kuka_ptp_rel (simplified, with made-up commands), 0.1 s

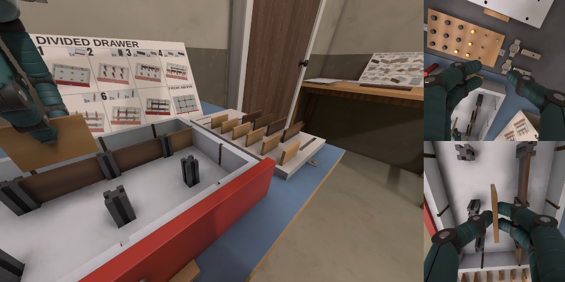R joints 113 33 -85 101 101 -79 82, 391 38 128, 4 0 -100, 99 15 4, 0, tips 0 -8 145, 12 9 146, -12 9 146. L joints 107 97 -80 110 -69 95 61, 393 366 233, 0 -1 -100, 91 41 0, 31, tips 0 25 145, 12 -23 147, -12 -23 147. Torso joints 472. Base. Head -30 30. Camera 186 -46 188, 75 -44 -50, -50 -86 0

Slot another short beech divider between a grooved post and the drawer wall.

R: PTP_REL {A1 0.68, A2 -3.37, A3 0.40, A4 -1.17, A5 -0.05, A6 -0.02, A7 2.34}
L: GRIP(31.1)
